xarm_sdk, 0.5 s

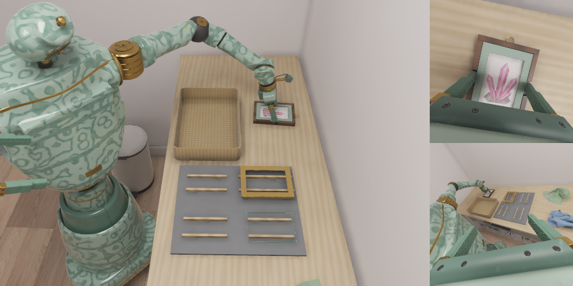R 390 -181 475, 12 85 -51, 97 -22 -14, 110. L 335 734 26, 23 19 -95, 64 -77 0, 104. Base. Camera 994 -254 1028, -50 48 -72, 70 72 0
right.set_servo_cartesian([389.5, -181.0, 475.2, -165.1, -58.4, 64.3])
right.set_gripper_position(850)
left.set_servo_cartesian([334.7, 734.0, 26.1, 180.0, -17.4, 39.8])
left.set_gripper_position(806)
base.move(0.0, 0.0, 0.0)

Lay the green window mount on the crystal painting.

right.set_servo_cartesian([389.3, -181.2, 475.3, -165.0, -58.4, 64.3])
left.set_servo_cartesian([335.0, 734.1, 26.6, 180.0, -17.5, 39.8])
left.set_gripper_position(846)
base.move(0.0, -0.1, 0.0)
